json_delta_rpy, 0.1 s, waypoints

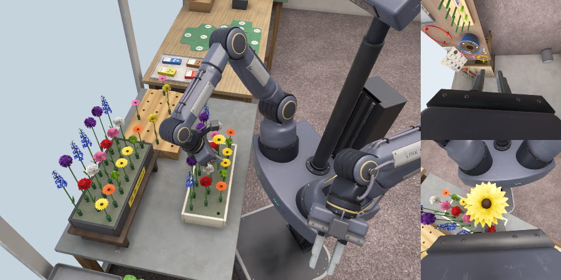R 352 -80 1096, -60 0 -80, 1 100 0, 13. L 301 371 1234, 51 51 -69, -71 71 0, 26. Base. Camera 618 503 1914, -25 -61 -75, -93 37 1

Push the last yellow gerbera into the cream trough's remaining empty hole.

{"right": {"position": {"x": -5.6, "y": 29.6, "z": -51.1}, "rotation": {"roll": -0.1, "pitch": 0.2, "yaw": 17.4}}, "left": {"position": {"x": -0.3, "y": -0.2, "z": 0.1}}, "base": {"forward": 0.0, "left": 0.2, "turn_left": 0.0}}
